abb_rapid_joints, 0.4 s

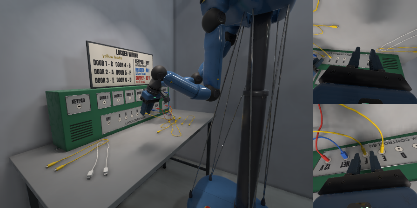R joints -34 33 60 -11 -76 34, 611 89 927, 34 1 -94, -1 100 1, 30. L joints 56 -6 122 26 -102 -56, 353 449 988, 47 -7 -88, 15 99 0, 30. Torso joints 780. Base. Camera -133 1027 1157, 57 -80 -17, -82 -58 -2
T_ROB_R: MoveAbsJ [-33.5,32.7,60.1,-10.7,-75.9,34.2], vmax, fine, tool0;
T_ROB_R: g_MoveTo 29.6;
T_ROB_L: MoveAbsJ [55.8,-5.9,121.8,25.8,-101.7,-55.9], vmax, fine, tool0;
T_ROB_L: g_MoveTo 29.8;
Set_torso [779.6];
Set_base [0.0,0.0,0.0];

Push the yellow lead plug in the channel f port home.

T_ROB_R: MoveAbsJ [-33.0,34.7,52.7,-10.9,-70.4,34.7], vmax, fine, tool0;
T_ROB_L: MoveAbsJ [55.9,-5.9,121.9,25.8,-101.8,-56.0], vmax, fine, tool0;
